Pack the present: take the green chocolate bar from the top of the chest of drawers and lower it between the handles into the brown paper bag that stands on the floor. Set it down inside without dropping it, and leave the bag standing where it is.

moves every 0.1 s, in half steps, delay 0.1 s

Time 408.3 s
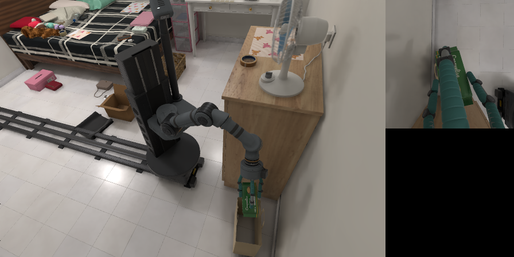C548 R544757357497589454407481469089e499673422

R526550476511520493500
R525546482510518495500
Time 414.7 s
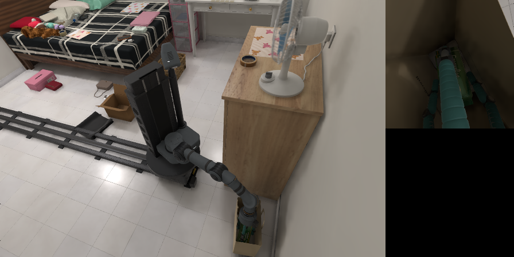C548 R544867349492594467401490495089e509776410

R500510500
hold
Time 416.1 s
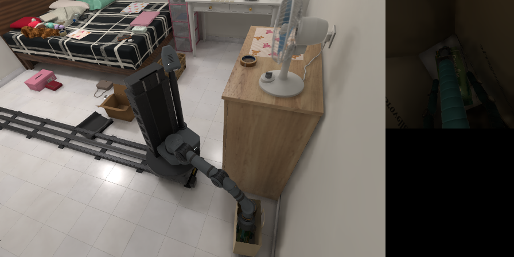C548 R544890349493594467401490495089e511795410

R502532508
R503528507
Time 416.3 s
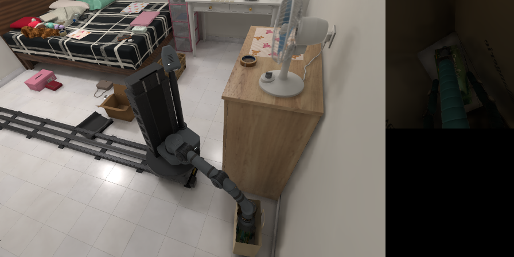C548 R545893350493594467401490495089e511798411

R500526504
R500520504
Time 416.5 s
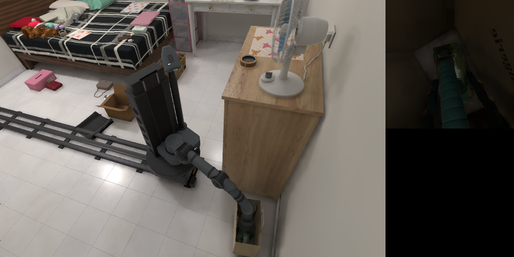C548 R545896351493594467401490495088e512801411

R501514503
R502506501
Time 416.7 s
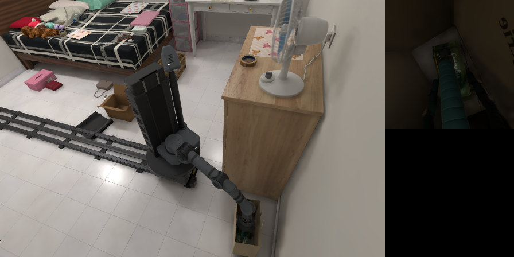C548 R545898351493594467401490495088e512803412

R500502500
hold
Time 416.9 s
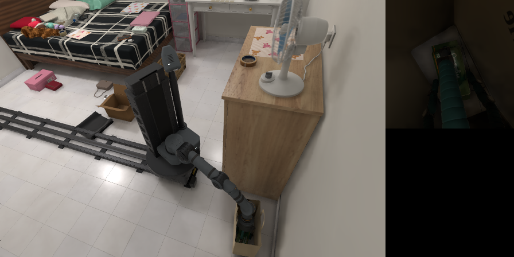C548 R545899351493594467401490495088e512803412

hold
R500500500500500500510
R500500500500500500509
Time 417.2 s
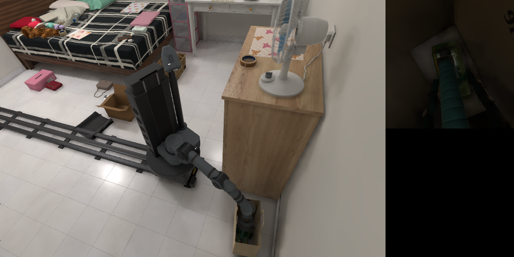C548 R545899351493594467401491495088e512803412

hold
hold
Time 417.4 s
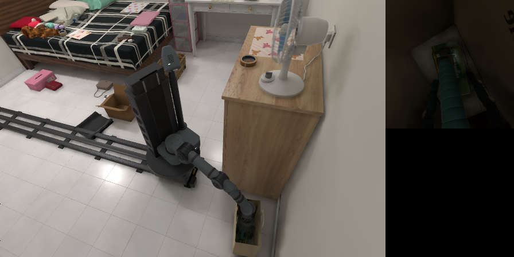C548 R545899351493594467401490495096e512803412

hold
R500490500
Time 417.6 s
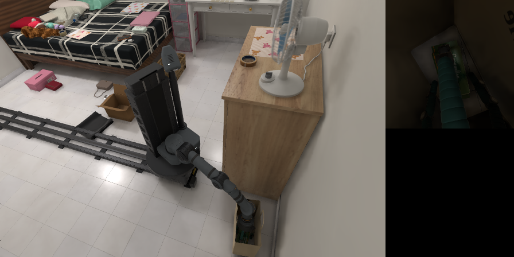C548 R545899351493594467401491495098e512803412

R500476500
R499454497
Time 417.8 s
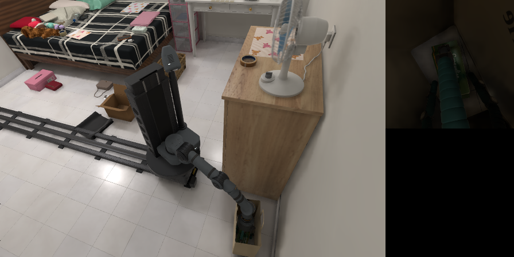C548 R545897351493594467401491495098e512800411

R501438498
R500422496501500503500
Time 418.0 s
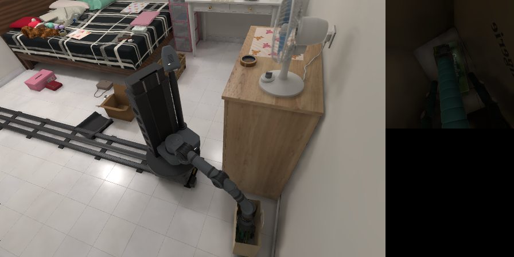C548 R545892351493594466401491495098e511793410

R500414496501500503480
R501406494
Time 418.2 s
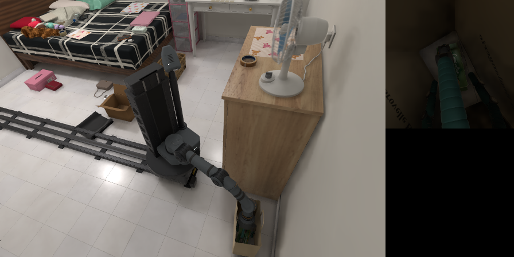C548 R545883350492594466401490494098e511786410

R500404496
R499406497e486446503
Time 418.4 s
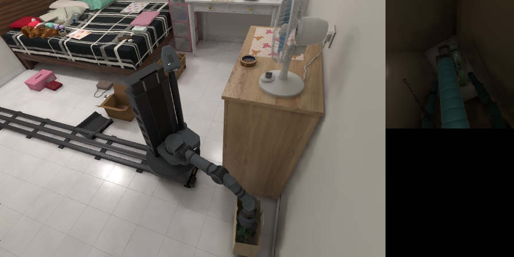C548 R545872350493594466401490494089e510778410

R499406497e490448505
R500404500e493450507
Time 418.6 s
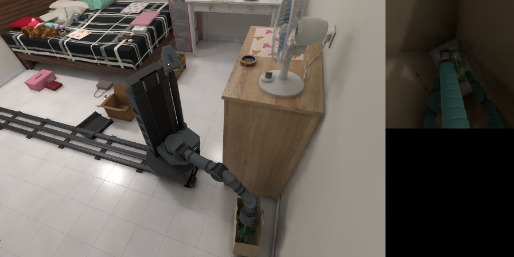C548 R545862349493594466401490494078e508772411

R502404501
R500406500497500501500
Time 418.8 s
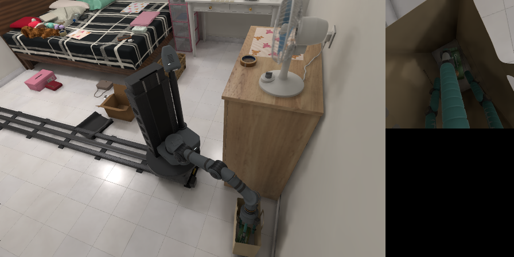C548 R545851350493594466401490494078e508766412

R502406501492500502500
R502404504488498504500
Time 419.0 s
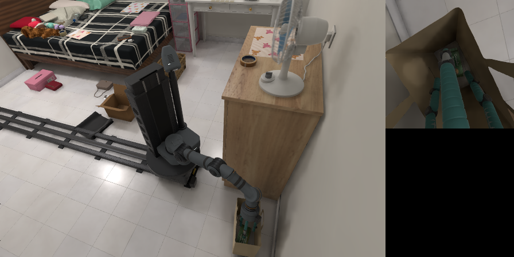C548 R545841349493593465401490494078e507761414

R501404503485498505500
R500404500484500504500
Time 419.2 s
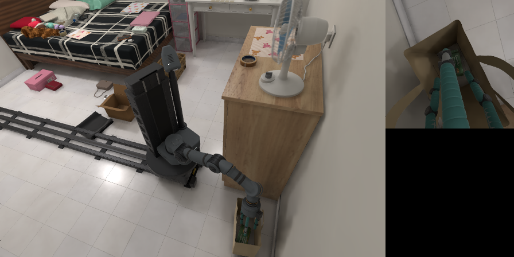C548 R545830350492591460401489494078e506755417

R501404503484500504500
R501404503485500505500
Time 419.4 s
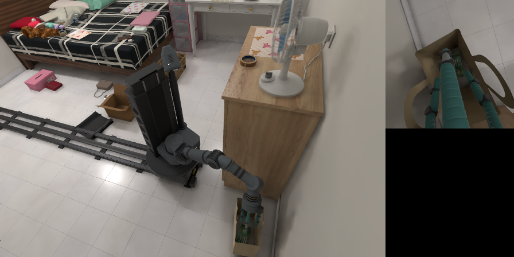C548 R545820350491589454401487495078e506750421

R501406503485500505500
R502406501482500506500
